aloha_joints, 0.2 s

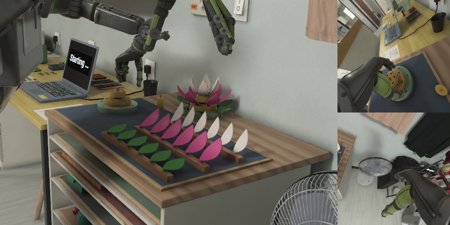R joints 79 79 -43 114 -98 93 -149, 422 -378 386, 0 -1 -100, 100 0 0, 96, tips 15 -12 123, 21 106 124, 4 106 125, -13 107 122, -28 104 102. L joints 68 77 -83 98 68 -110 154, 333 522 114, -1 -1 -100, 69 -72 0, 70, tips 15 -4 124, 24 -90 125, 6 -89 125, -10 -40 66, -21 -39 60. Torso joints 455. Base. Camera 334 -1085 493, 9 95 -29, 100 -8 4
[1.188, 1.345, -1.454, 1.713, 1.188, -1.926, 2.693, 0.73, 0.015, -0.004, 0.124, 0.024, -0.090, 0.125, 0.006, -0.089, 0.125, -0.010, -0.040, 0.066, -0.021, -0.039, 0.060, 1.379, 1.375, -0.743, 1.990, -1.710, 1.630, -2.599, 1.00, 0.015, -0.012, 0.123, 0.021, 0.106, 0.124, 0.004, 0.106, 0.125, -0.013, 0.107, 0.122, -0.028, 0.104, 0.102, 0.455, 0.000, 0.000, 0.000]

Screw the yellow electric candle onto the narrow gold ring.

[1.224, 1.236, -1.469, 1.552, 1.131, -1.906, 2.585, 0.74, 0.015, -0.004, 0.125, 0.024, -0.090, 0.125, 0.006, -0.090, 0.125, -0.010, -0.040, 0.066, -0.022, -0.039, 0.059, 1.379, 1.375, -0.743, 1.990, -1.710, 1.630, -2.599, 1.00, 0.015, -0.012, 0.123, 0.021, 0.106, 0.124, 0.004, 0.106, 0.125, -0.013, 0.107, 0.122, -0.028, 0.104, 0.102, 0.455, 0.000, 0.000, 0.000]
